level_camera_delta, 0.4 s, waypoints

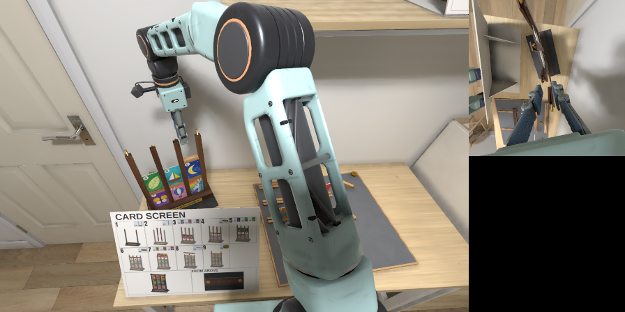R -166 471 546, 4 100 1, -43 1 90, 24. Base. Camera 830, 0 72 69, 100 0 0

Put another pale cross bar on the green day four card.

R518482479500506501500 B500500500
